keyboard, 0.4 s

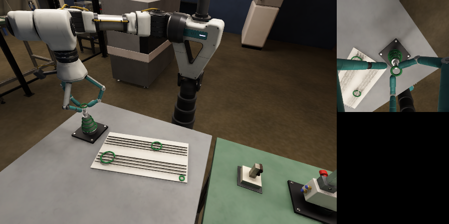R -276 419 483, 1 100 0, 1 0 100, 30, tips 0 -22 166, 19 10 167, -19 11 167. Camera 530, 5 63 78, 100 -8 0

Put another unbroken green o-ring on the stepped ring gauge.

> f3 x2
